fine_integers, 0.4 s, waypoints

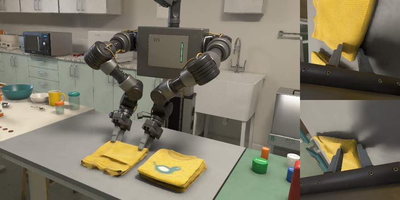R 475 -116 789, 65 2 -76, -76 10 -64, 36. L 495 30 789, 62 -18 -76, -76 10 -64, 37. Base. Camera 1515 458 1318, -90 -35 -27, -38 93 3
47548,-11573,78896,-17045,18810,-6077,3607,49514,3012,78930,-17018,20142,-8092,3650,0,0,0

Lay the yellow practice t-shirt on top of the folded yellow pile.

47288,-11463,78496,-17133,18797,-5969,2810,49253,3122,78530,-16986,20269,-8105,2852,-1,0,4
